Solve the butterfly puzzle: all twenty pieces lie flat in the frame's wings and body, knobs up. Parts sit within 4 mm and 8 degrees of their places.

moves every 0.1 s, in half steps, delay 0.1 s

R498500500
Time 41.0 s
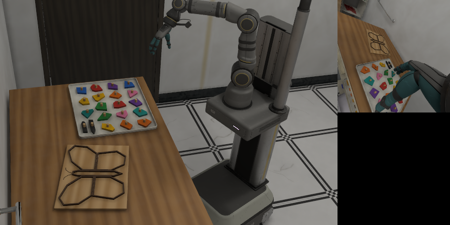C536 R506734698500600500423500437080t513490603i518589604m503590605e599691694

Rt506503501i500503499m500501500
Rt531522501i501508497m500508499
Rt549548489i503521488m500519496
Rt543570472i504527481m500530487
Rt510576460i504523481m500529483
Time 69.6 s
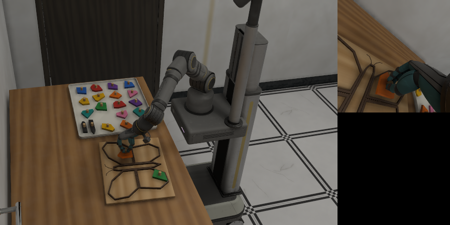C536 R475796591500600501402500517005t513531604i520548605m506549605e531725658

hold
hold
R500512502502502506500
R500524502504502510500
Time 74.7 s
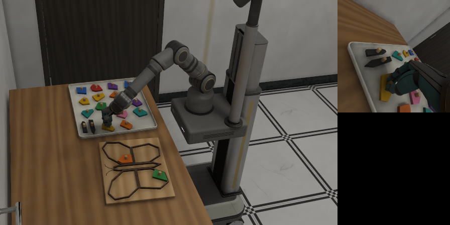C536 R450806646500600500438500579006t513528605i520546607m505548606e523722671

Rt501509497i499497498
R500492500
R500482500t501508498
R500462500t501507498
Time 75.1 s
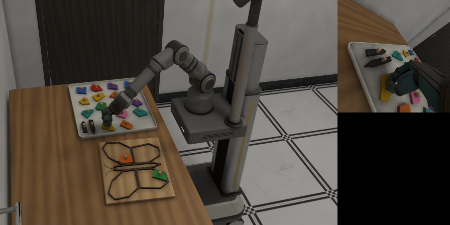C536 R450805646500600500438500579005t513530604i520546606m506548606e523722671

R500440500500498500500m500496498
R500432496500490500500
R502442488502478500500
R504462478502462500500
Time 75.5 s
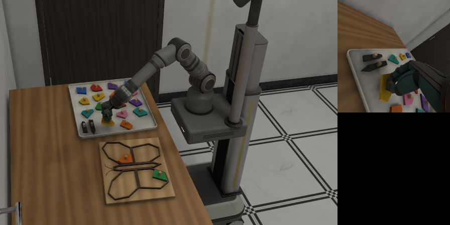C536 R450795645500600500435500576005t513530604i520546606m506548605e526719673

R504480466500444500500
R505492458500428500500
R505498452500420500500
R507498450500414500500
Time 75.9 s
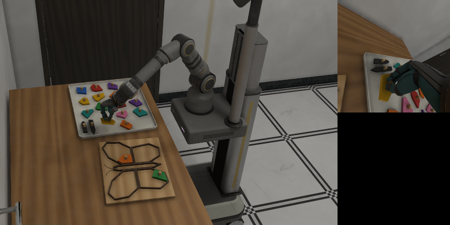C536 R451793639500600501412500548005t513530604i520546606m506548605e530715676

R507498448500414500500
R507498450498412498500
R507500448498412498500
R507500448498412500500
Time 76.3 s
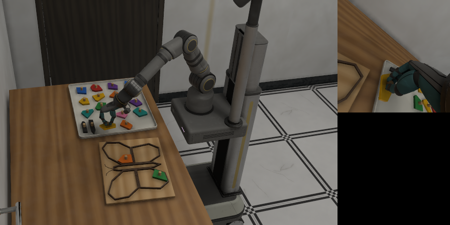C536 R452793630500600501400500500005t513530604i520546606m506548605e532713680

R505500448498412500500
R507500448500412500500e464510536
R505500450500414498500e449518545
R505498450498414500500
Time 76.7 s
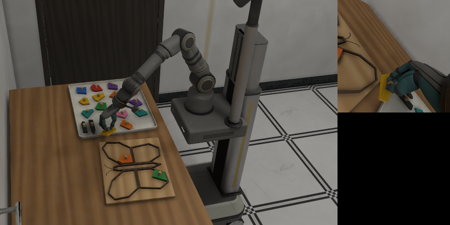C536 R454793621500600502413501451005t513530604i520546606m506548605e527714685

R505498448498414498500
R505496450498414498500
R505496452498418498500
R503500460496430498500
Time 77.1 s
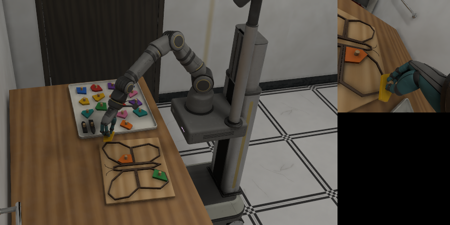C536 R455793614500600502441501419005t513530604i520546606m506548605e518719691

R502506468496444500500
R502512478498462500500
R502516488498478500500
R502514496500490498500
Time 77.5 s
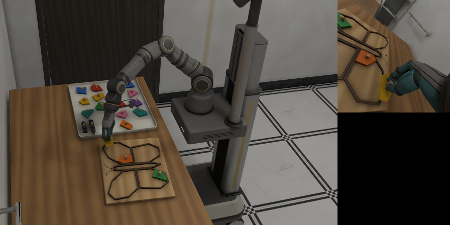C536 R455794608499600500470500405005t513530604i520546606m506548605e507729694

R500510500
hold
hold
hold
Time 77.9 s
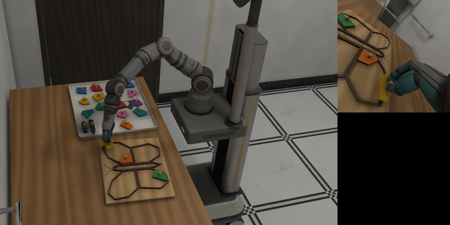C536 R455796608500600500471500404005t513530604i520546606m506548605e506730694

R500512502498492500500
R502524502496486498500
R502532502496486498500
R500532502
R500528500
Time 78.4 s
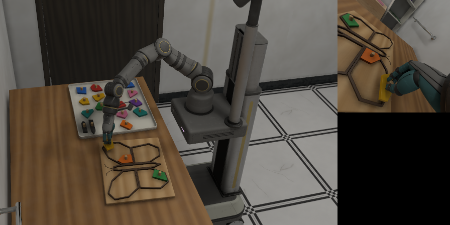C536 R455800608501600499477499403005t513530604i520546606m506548605e504734695

R500522502
R498516502t499506498m499497499
R496510504
hold
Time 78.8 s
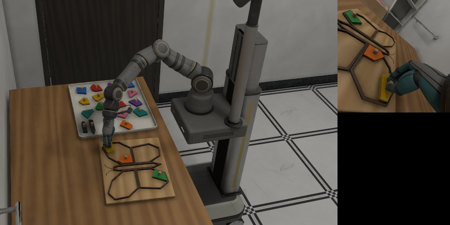C536 R455803608501600499478499402005t513530604i520546606m505548605e503735695

hold
hold
Rt500503499i500498499m500498499
R498498500t500499500i500499500m500499500
Ri500501500m500501500
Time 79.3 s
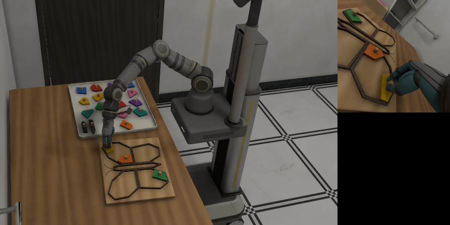C536 R455804608501600499478499402005t513529604i521546606m505548606e503735695

R500496500t500499500i500502500m500502500
Rt500498500i500503500m500503500
R500496502t500497500i500503500m500504500
R500488502t500492500i499510500m500508500
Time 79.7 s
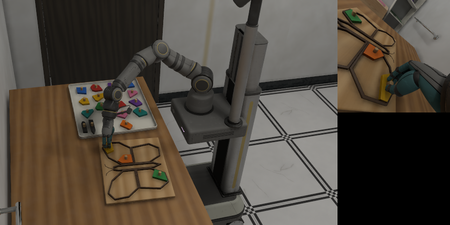C536 R455803608501600499478499403009t513528605i521548606m505550606e503735695

R500476502i499510500m500508500
R500456504500502500500t500495500
R500444508500506500500
R502446520500516500500i500501500
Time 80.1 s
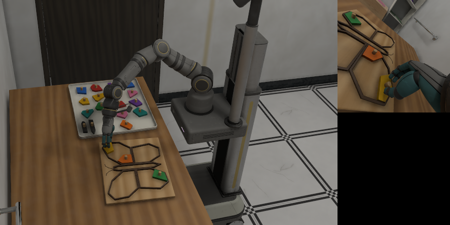C536 R455799609501600499477499403025t512520605i520559606m505558606e504733696

R504460534500528500500
R509478556500544500500
R511490574500558500500
R513498590500570500500
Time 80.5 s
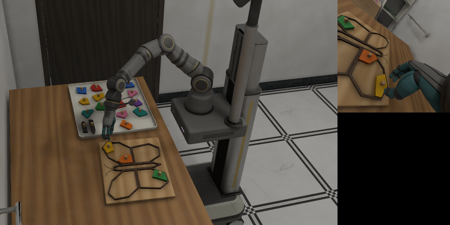C536 R456793613501600498465499406026t512520605i520559606m505559606e510726698

R513500598502578500500
R513502602502580498500
R515500602502582498500
R515498602502582500500
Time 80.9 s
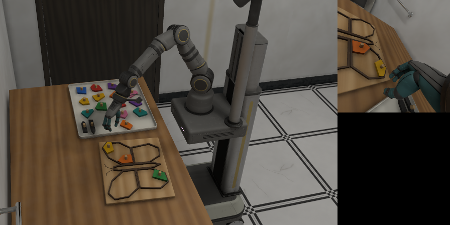C536 R458793628500600499430499429026t512520605i520559606m505559606e526713697

R515496602502582500500
R513496602502582500500
R513496602502582500500
R513498602502582500500
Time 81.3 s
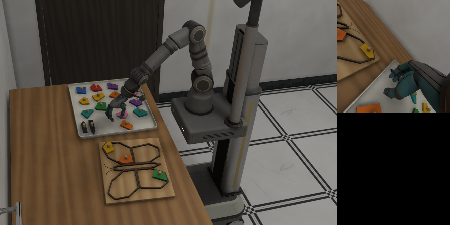C536 R461793647500600499403500474026t512520605i520559606m505559606e544707693

R513498600502582500500
R513500596502578500500
R511502588502572500500
R509506572504558498500
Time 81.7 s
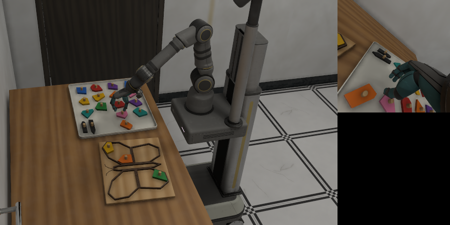C536 R463793663500600498402500520026t512520605i520559606m505559606e549706693

R507512554504544498500
R504526534502526498500
R502538518502514500500
R500540508
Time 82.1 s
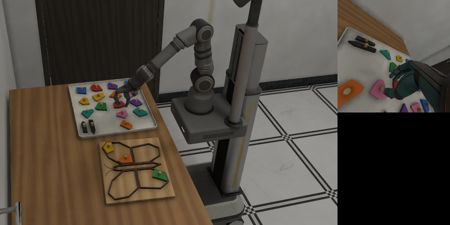C536 R464795672500600499410500543026t512520605i520559606m505559606e548706693

R498532502
R498520500
hold
hold
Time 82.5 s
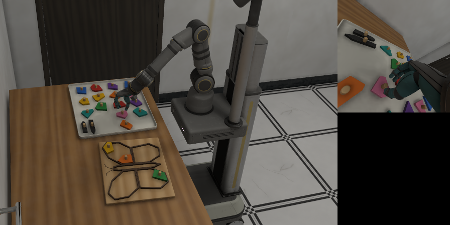C536 R464800673500600500410500544026t512520605i520559606m505559606e545707693

hold
hold
R500514502t500506500i500493500m500494500
R500528502
R500532502i500493500m500494500
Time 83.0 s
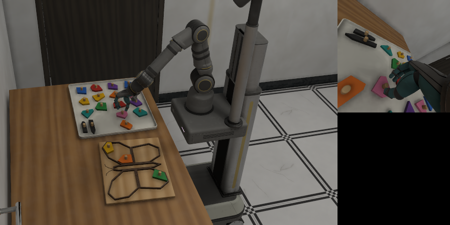C536 R464801672500600500410500544024t512521605i520558606m505558606e545707693

R500524500t500505500i500493500m500494500
Rt500504500i500493500m500494500
Rt500505500i500493499m500494499
Rt500505500i500493499m500494499
